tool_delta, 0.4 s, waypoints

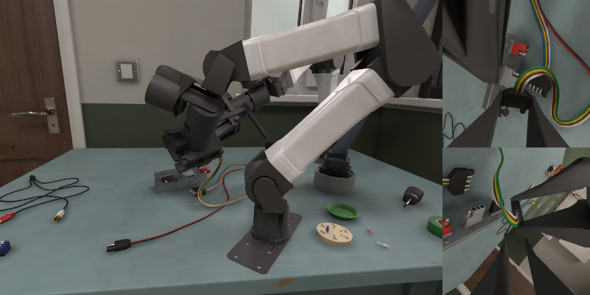R -24 134 567, -83 46 -31, -4 -61 -79, 20. L -37 157 530, -27 72 64, 53 66 -53, 31. Camera 262, 1 25 97, 100 -2 0

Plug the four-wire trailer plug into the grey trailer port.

R529503515497497499500 L500500500500500500490
